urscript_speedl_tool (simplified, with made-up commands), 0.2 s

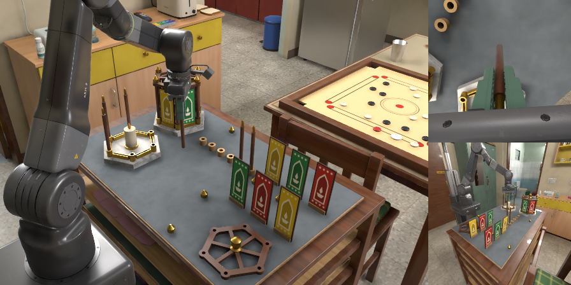R -96 636 1115, 1 100 0, -13 0 -99, 11. Base. Camera 830, 0 55 83, 100 0 0

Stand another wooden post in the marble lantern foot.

speedl(in_tool([-0.228, 0.049, -0.012, 0.00, 0.00, 0.00]), a=5)
rq_move(255)
set_base([0.000, 0.000, 0.00])
